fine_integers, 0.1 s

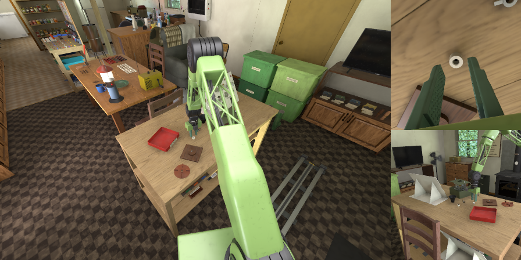R 873 78 32, 0 0 -100, 34 -94 0, 33. Base. Head -8 43. Camera 22 183 892, 72 -10 -68, -14 -99 0
87348,7798,3214,30931,5445,-31,3251,0,0,0,-1396,7517

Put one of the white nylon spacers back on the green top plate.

87350,7793,2881,30936,5447,-25,3251,-2,-1,0,-1417,7514
